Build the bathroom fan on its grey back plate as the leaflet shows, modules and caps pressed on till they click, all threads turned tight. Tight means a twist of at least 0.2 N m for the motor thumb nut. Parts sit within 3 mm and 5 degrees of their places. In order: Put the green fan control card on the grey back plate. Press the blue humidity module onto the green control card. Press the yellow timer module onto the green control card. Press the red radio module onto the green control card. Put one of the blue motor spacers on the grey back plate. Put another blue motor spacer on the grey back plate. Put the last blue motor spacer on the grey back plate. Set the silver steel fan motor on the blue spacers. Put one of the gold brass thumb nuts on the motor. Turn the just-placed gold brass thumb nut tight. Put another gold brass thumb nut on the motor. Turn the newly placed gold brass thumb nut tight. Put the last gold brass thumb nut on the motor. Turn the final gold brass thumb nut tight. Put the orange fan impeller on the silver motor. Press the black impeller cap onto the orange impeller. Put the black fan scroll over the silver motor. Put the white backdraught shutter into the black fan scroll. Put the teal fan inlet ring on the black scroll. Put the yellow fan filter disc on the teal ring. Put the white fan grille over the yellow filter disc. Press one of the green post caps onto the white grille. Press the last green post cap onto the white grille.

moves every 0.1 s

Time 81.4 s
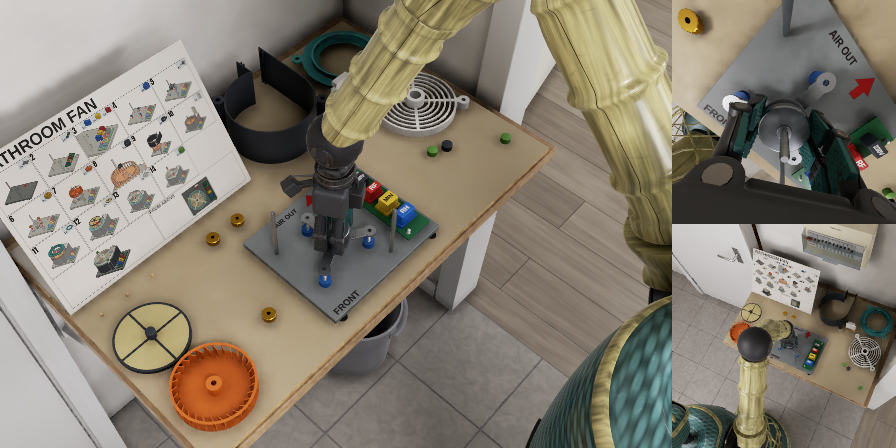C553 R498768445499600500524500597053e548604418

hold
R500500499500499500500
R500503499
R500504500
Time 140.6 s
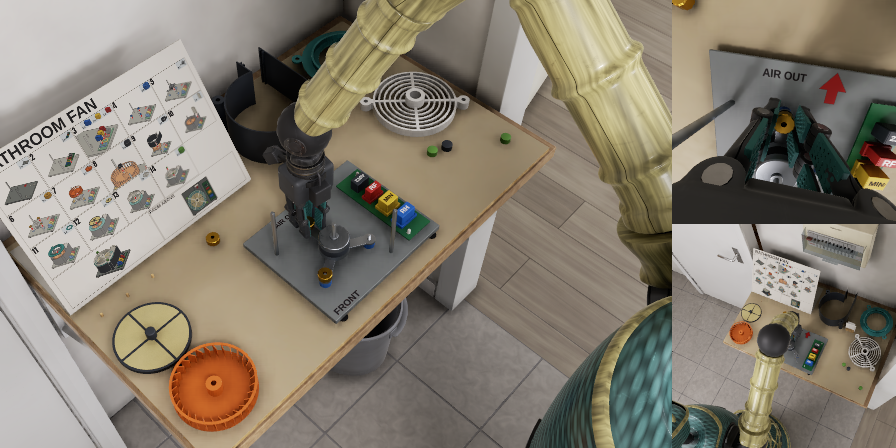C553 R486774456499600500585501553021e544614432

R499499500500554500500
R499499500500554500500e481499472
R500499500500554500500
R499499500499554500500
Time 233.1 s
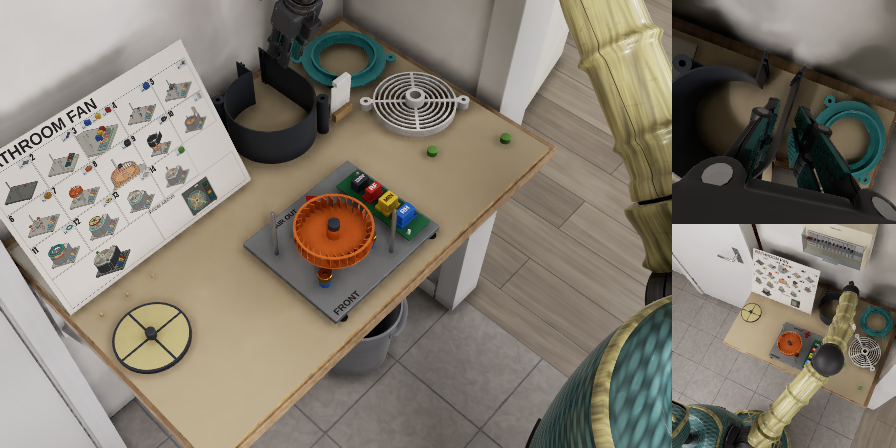C553 R473754547476595521567500575022e570638473

R495514511502504502500
R498509503
hold
hold
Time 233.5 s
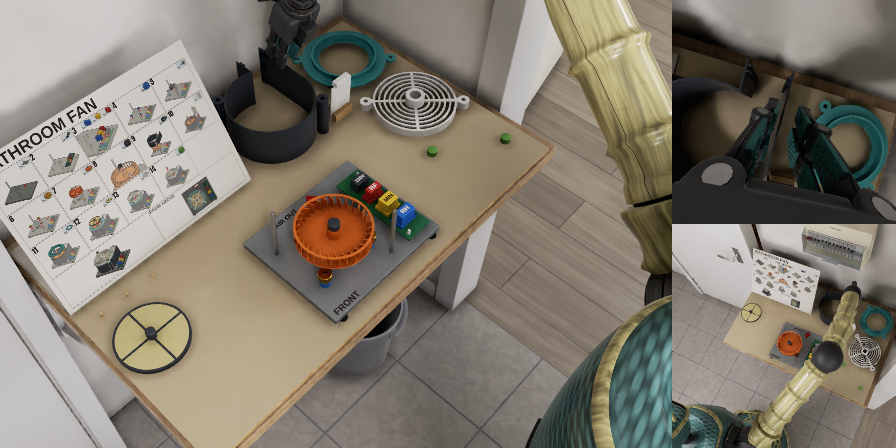C553 R471758550475594524569500572022e567641474

hold
hold
hold
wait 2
R500499498
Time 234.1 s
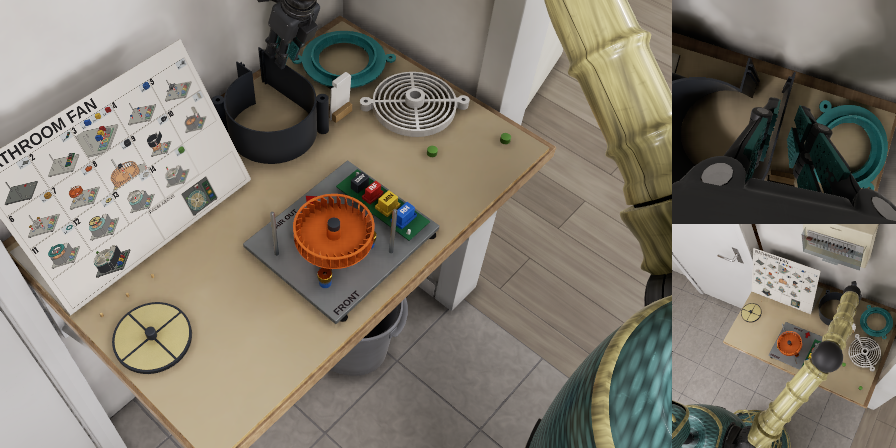C553 R471758550475594524569500572022e567641474

hold
hold
R500499500
R500502500
R498508500
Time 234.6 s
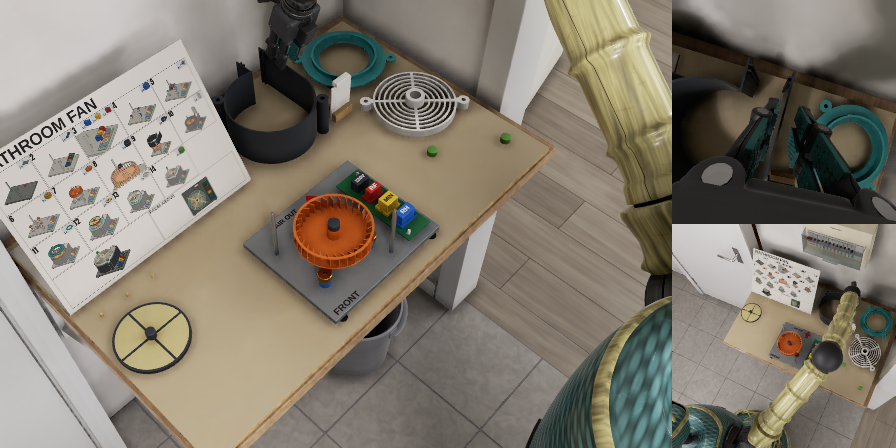C553 R471759550475594524569500572022e567641474

R498514500
R498518500
R499519500
R500517499
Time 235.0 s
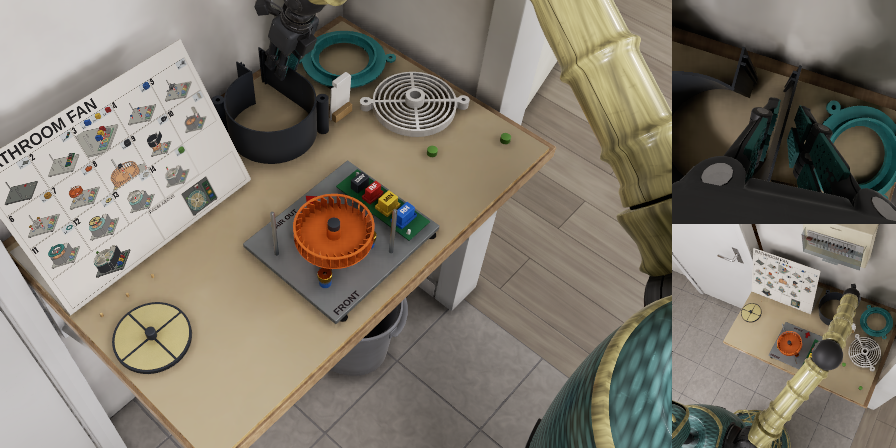C553 R471767550475594524569500572022e565645475

R500511499
hold
hold
R500499499500500500478
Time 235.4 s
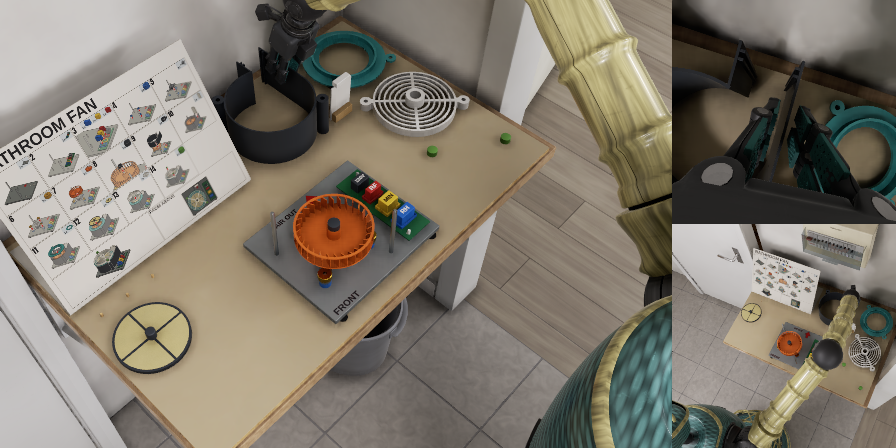C553 R471769550475594524569500572022e564646476

hold
hold
hold
R500498499
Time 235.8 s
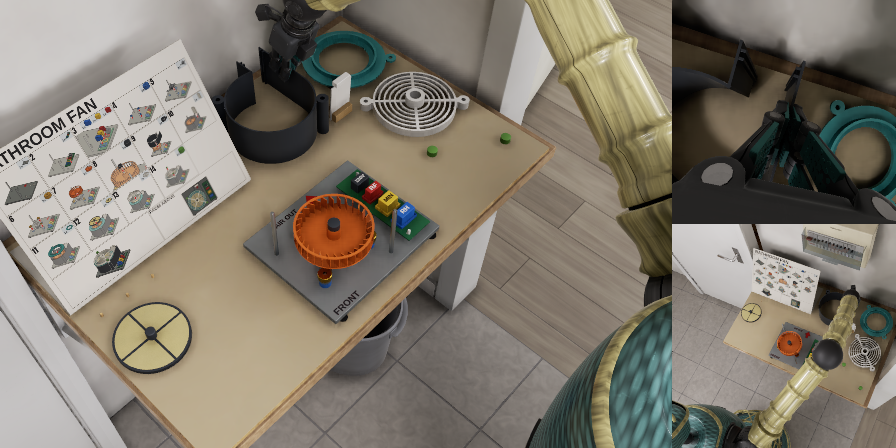C553 R471769550475594524569500572003e564647476

R500491499
R501482498
R502470495e513485498
R503459492e516478495
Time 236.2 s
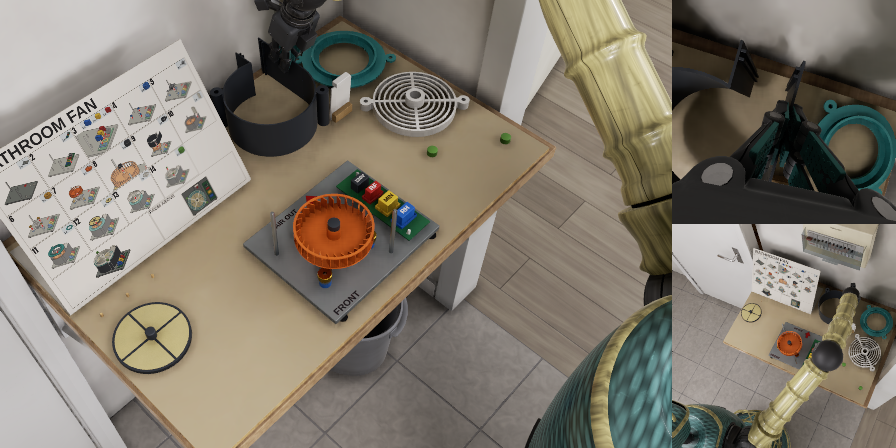C553 R471760549475594524569499572003e566642474

R504452488
R505450484499500500500
R506450483
R506450483
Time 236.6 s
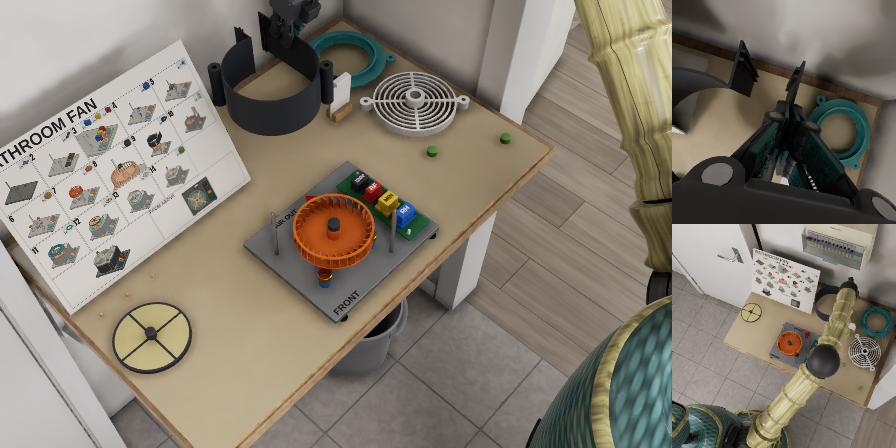C553 R473739543475594524569500572003e573628468

R507450484
R507453482
R509464477
R511477471e518478485
